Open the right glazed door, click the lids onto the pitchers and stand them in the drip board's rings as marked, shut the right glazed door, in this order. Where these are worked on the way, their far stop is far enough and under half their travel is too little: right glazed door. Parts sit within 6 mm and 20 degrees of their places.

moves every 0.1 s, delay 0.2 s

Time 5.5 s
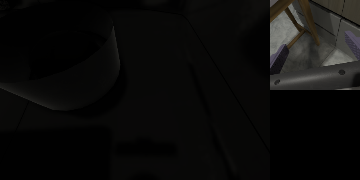C562 R508652333536561571590498456110e557564313 E587561

hold
E492496
E471487
E440473
E406458
E377445
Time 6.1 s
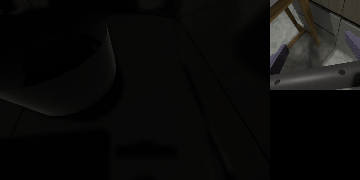C559 R498652332529561574594498465110e549565317 E581558

E356437
E347432
E348433
E362438
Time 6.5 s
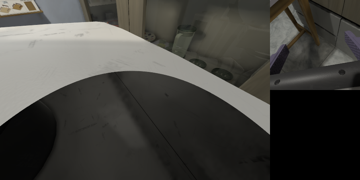C545 R444658312486561578598498520110e496570327 E549544

E385449
E417463
hold
hold
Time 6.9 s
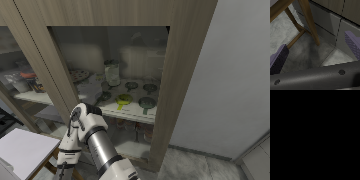C531 R409663271448561561575498566110e446576309 E519531

hold
hold
hold
hold
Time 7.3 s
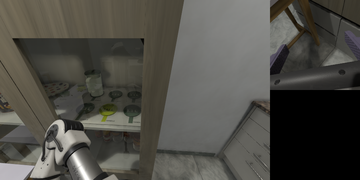C529 R406664263444561556570498572110e440577304 E514529

hold
B499500500
B495500500
B488501499
B480502499
B472503499
B464504499
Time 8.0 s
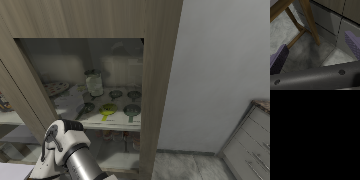C529 R406664263444561556570498572110e440577303 E514529

B457505498
B451505497
B446505497
B441506497
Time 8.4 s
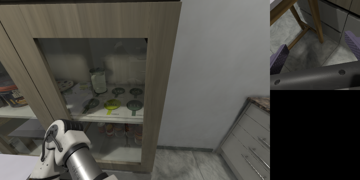C529 R406664263444561556570498572110e439577302 E514529

B437507497
B433507497
B430507497
B428507497
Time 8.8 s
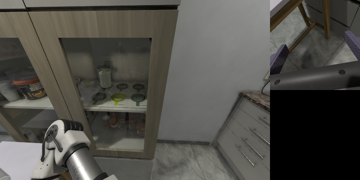C529 R406664263444561556570498572110e439577301 E514529

B427508496
B426508496
B427508497
B429507497
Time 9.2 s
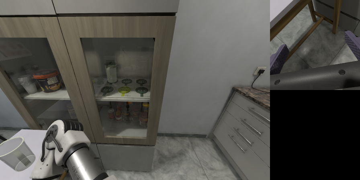C529 R406664263444561556570498572110e439577301 E514529

B431507497
B434507497
B438507497
B443506497
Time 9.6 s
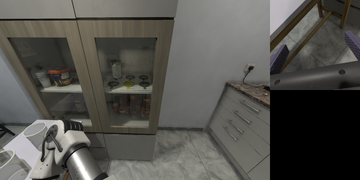C529 R406664263444561556570498572110e439577301 E514529

B448505497
B453504498
B460504498
B467504499
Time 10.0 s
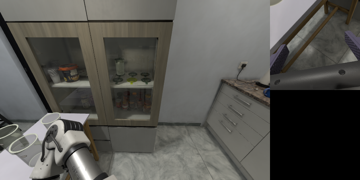C529 R406664264444560557570498572110e439577302 E514529

B475503499
B482502499
B490501499
hold
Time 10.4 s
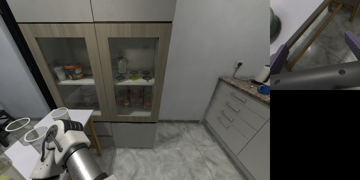C529 R406664264444560557570497572110e440577305 E514529

hold
hold
hold
hold
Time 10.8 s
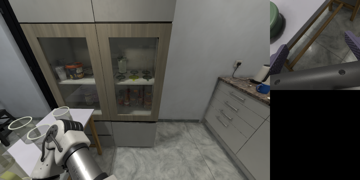C529 R406664263444561556570498572110e440577304 E514529

R500498500
R500492500e500492500
R500484500e500484500
R500477500e500478500
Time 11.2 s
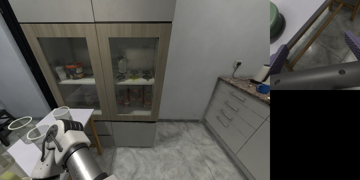C529 R406664263444561556570498572110e440576304 E514529

R500475500e501476501
R500477500e500477500
R500483500e498481499
R500491500
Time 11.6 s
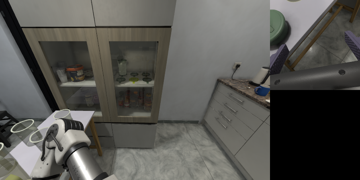C529 R406663264444561556570498572110e440575305 E514529

hold
hold
hold
hold
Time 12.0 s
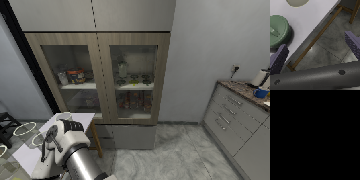C529 R406664263444561556570498572110e440577304 E514529

R497495515496499505493
R493489532492499511483
R491483547488499516500e558467540
R490478554485498519482e575463541
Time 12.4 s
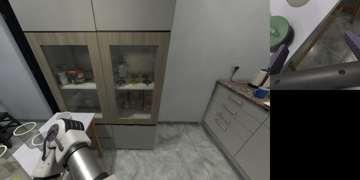C529 R405662270439559553569507572106e448573311 E514529

R491472558482497521500e592467537
R494468557480497523500e599475529
R497461552478497524500
R499455546476496525500
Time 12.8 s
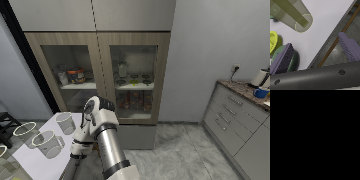C529 R401653290424552539562539568088e483560326 E514529

R499448540476496526500
R498444537477496526500e592531497
R497440535480496525500e578544492
R499438534483497524500
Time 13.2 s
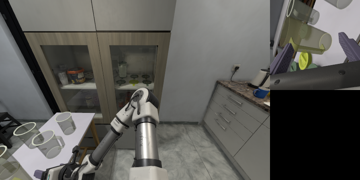C529 R400634307407532521538578550088e524564328 E514529

R504436535486498523500
R508437537489498522500
R514440538492499522500
R521443539495501522500
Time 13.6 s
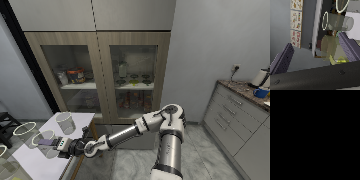C529 R400608322401504512507595530088e547587322 E514529

R531448540499503521500
R538457541505505520500
R543474537516508516500
R545491531526512511500e474593449
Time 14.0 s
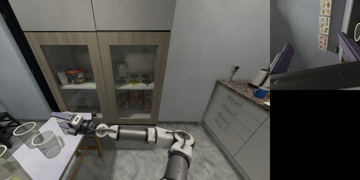C529 R412584339405472514477593529088e553622311 E514529

R540506523536516501500e477566455
R531516515543518491500e488537469
R524521516545518481500e506507486
R523522523541516474500e523483501
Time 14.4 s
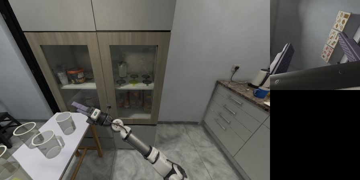C529 R427583349409461516481572567088e546650293 E514529

R524519530533514471500
R525516534524512472500
R526512538516511474500
R526510540511511476500
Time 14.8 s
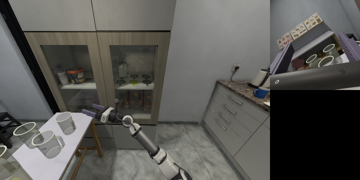C529 R436592359403485521517525595088e557638296 E514529

R527507543506512477500
R527504544502513479500
R525500544500514481500
R523497545498515483500
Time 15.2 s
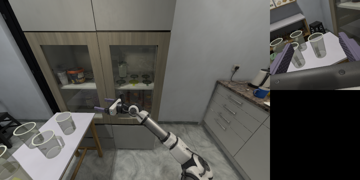C529 R447596377408515537537501593088e568615301 E514529

R519494546495517485500e495447518
R515492546494519487500
R509489545493521489500
R504488544493523492500
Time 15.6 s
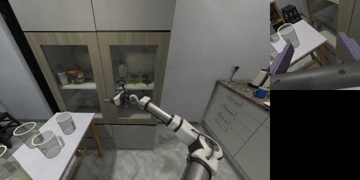C529 R456595396425537554556494582088e566593309 E514529

R494487541493525495500
R485488537494527498500
R475489534495528500500
R468490531496529503500
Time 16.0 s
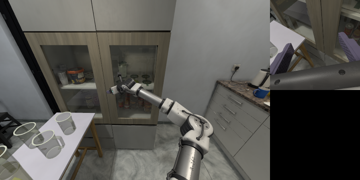C529 R457590414451550571580494560088e552577319 E514529

R468492535497526504500
R474496542499520503500
R483499547499513502500
R491501546499507501500
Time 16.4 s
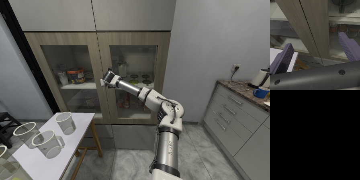C529 R444585432480553583597499523088e526571329 E514529

R496502541
R499504534
R499504522
R499503509500500500500
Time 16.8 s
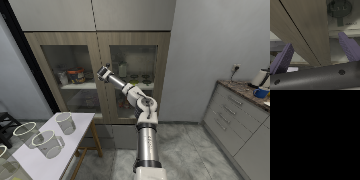C529 R442584448486553583599500517088e506571331 E514529

hold
hold
hold
hold
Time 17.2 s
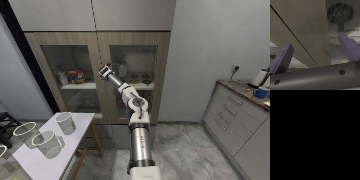C529 R442585452486553584599500517088e503572332 E514529

R499502500
hold
hold
R500501501
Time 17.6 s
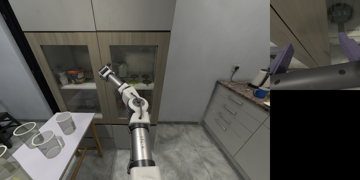C529 R442585452486553583599500517088e503572332 E514529

hold
hold
hold
R499500502
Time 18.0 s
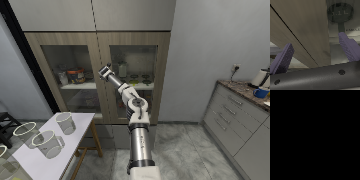C529 R442585452486553583599500517088e502572332 E514529

R498500505
R497500506
R497500505
R498499505
R498499505
